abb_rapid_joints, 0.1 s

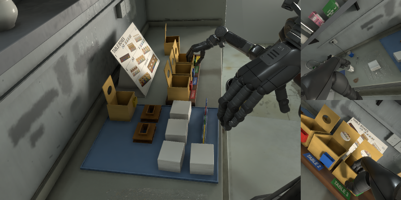R joints -9 42 61 69 74 -69 -58, 288 -721 68, 32 -3 -95, 94 -10 32, 24, tips 15 28 124, 21 67 126, 5 66 126, -13 67 122, -28 68 109. L joints 109 58 -62 104 84 -104 43, 431 289 474, 0 0 -100, -100 0 0, 96, tips 15 12 123, 21 -106 124, 4 -106 125, -13 -107 122, -28 -104 102. Torso joints 354. Base. Camera 644 677 793, -5 -83 -56, -99 12 -9
T_ROB_R: MoveAbsJ [-8.7,42.1,61.4,69.0,74.0,-69.4,-58.1], vmax, fine, tool0;
T_ROB_R: g_MoveTo 23.8;
T_ROB_R: Set_thumb [15.4,27.6,124.2];
T_ROB_R: Set_index [21.3,66.6,126.0];
T_ROB_R: Set_middle [4.6,66.2,125.7];
T_ROB_R: Set_ring [-12.9,66.6,121.9];
T_ROB_R: Set_little [-28.0,68.4,109.2];
T_ROB_L: MoveAbsJ [109.5,57.9,-62.3,104.0,83.6,-104.1,42.9], vmax, fine, tool0;
T_ROB_L: g_MoveTo 96.0;
T_ROB_L: Set_thumb [15.0,12.0,123.1];
T_ROB_L: Set_index [21.1,-105.7,124.2];
T_ROB_L: Set_middle [4.0,-106.2,125.3];
T_ROB_L: Set_ring [-12.5,-106.9,121.5];
T_ROB_L: Set_little [-28.1,-104.4,102.2];
Set_torso [354.3];
Set_base [0.0,0.0,0.0];

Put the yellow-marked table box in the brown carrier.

T_ROB_R: MoveAbsJ [-8.9,42.4,61.6,69.6,73.9,-69.8,-57.3], vmax, fine, tool0;
T_ROB_R: g_MoveTo 24.2;
T_ROB_R: Set_thumb [15.3,27.5,124.3];
T_ROB_R: Set_index [21.3,67.3,126.0];
T_ROB_R: Set_middle [4.6,66.3,125.7];
T_ROB_R: Set_ring [-12.8,66.1,122.0];
T_ROB_R: Set_little [-28.0,68.0,109.2];
